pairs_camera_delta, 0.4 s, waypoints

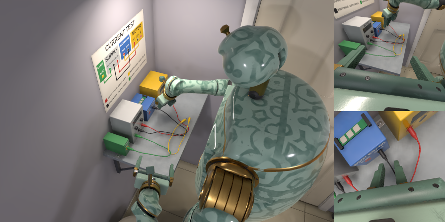R -25 -32 1294, -30 39 87, 72 -51 48, 23. L -41 196 925, 9 -46 88, 96 27 4, 110. Base. Camera 993, 0 -69 -72

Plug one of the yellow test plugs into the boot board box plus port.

R: position x=+30 y=+7 z=-16 rotation rx=+0.5 ry=+21.0 rz=+21.6 | L: position x=+0 y=+0 z=+0 rotation rx=-0.2 ry=+0.2 rz=-0.9 | base forward=+0 left=+0 turn_left=+0.0
